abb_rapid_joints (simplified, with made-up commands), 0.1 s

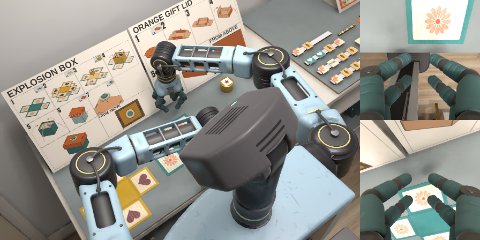R joints 85 24 -94 63 -93 81 -34, 595 -156 919, 4 0 -100, -30 -96 -1, 22, tips 19 -19 131, 19 19 131, -19 19 131, -19 -19 131. L joints 85 -5 -98 95 -93 83 10, 305 -118 915, -5 1 -100, 0 -100 -1, 23, tips 19 19 131, 19 -20 131, -19 -20 131, -19 20 131. Torso joints 716. Base. Camera -109 202 1870, 53 -29 -80, -57 -82 -8
T_ROB_R: MoveAbsJ [84.9,24.1,-93.7,62.9,-93.4,80.9,-33.6], v10, fine, tool0;
T_ROB_R: g_MoveTo 21.6;
T_ROB_R: Set_thumb [18.6,-18.8,131.3];
T_ROB_R: Set_index [18.6,19.0,131.1];
T_ROB_R: Set_middle [-18.6,19.0,131.1];
T_ROB_R: Set_ring [-18.6,-19.0,131.1];
T_ROB_L: MoveAbsJ [84.9,-5.2,-98.1,94.6,-93.2,82.7,10.1], v10, fine, tool0;
T_ROB_L: g_MoveTo 22.8;
T_ROB_L: Set_thumb [18.6,19.4,130.7];
T_ROB_L: Set_index [18.6,-19.7,131.3];
T_ROB_L: Set_middle [-18.6,-19.6,131.3];
T_ROB_L: Set_ring [-18.6,20.0,131.2];
Set_torso [716.4];
Set_base [0.0,0.0,0.0];

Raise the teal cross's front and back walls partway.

T_ROB_R: MoveAbsJ [82.4,21.4,-94.6,59.1,-94.8,76.8,-51.2], v200, fine, tool0;
T_ROB_R: g_MoveTo 23.4;
T_ROB_R: Set_thumb [18.6,-19.2,131.5];
T_ROB_R: Set_index [18.6,20.1,131.3];
T_ROB_R: Set_middle [-18.6,20.1,131.4];
T_ROB_R: Set_ring [-18.6,-20.1,131.4];
T_ROB_L: MoveAbsJ [81.9,-11.6,-100.0,87.0,-94.6,80.5,9.2], v400, fine, tool0;
T_ROB_L: g_MoveTo 22.6;
T_ROB_L: Set_thumb [18.6,19.9,130.5];
T_ROB_L: Set_index [18.6,-20.2,130.5];
T_ROB_L: Set_middle [-18.6,-20.2,130.6];
T_ROB_L: Set_ring [-18.6,20.6,130.5];
Set_base [-0.1,0.0,0.0];
